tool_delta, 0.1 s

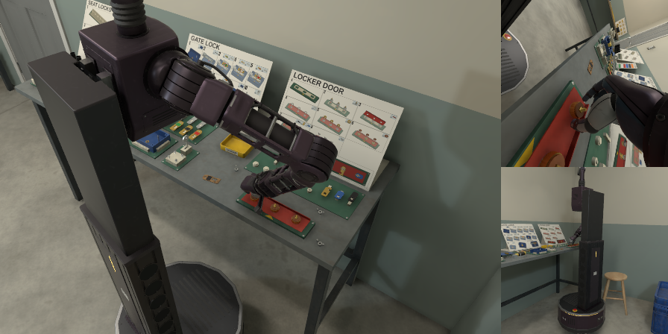R 14 967 896, 21 92 34, -81 -3 59, 25, tips 12 13 104, 12 65 105, 6 37 59, -9 33 51, -18 33 47. Base. Camera 1803, 0 68 73, 100 0 0

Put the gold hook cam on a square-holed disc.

R500500500500500500501t500499500i500501500m500500503r501499502l500501501 B500500500
